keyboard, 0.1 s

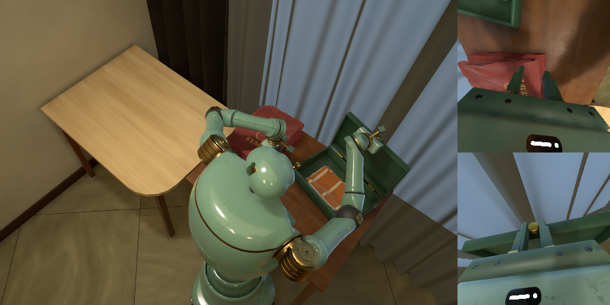R 658 1276 895, 72 50 49, 56 1 -83, 21. L 227 1414 899, 9 99 5, -83 10 -55, 38. Base. Camera 1615, 1 84 54, 100 -2 0

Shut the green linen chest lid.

R> a6 r1 s4 k1 j1 x3
